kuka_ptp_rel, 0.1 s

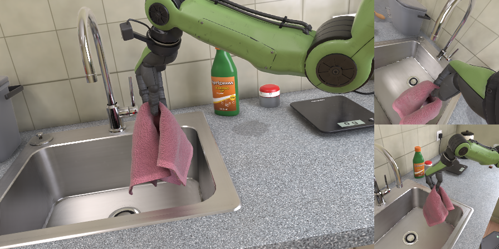R joints 34 17 80 -87 39, 628 -324 159, -1 14 -99, 73 -68 -11, 0, tips 15 37 125, 21 51 126, 3 49 124, -12 47 121. Torso joints 886. Camera 312 264 400, 35 -85 -40, -94 -33 -12

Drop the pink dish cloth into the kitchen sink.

PTP_REL {A1 -0.25, A2 -0.91, A3 -3.83, A4 4.18, A5 -0.84}
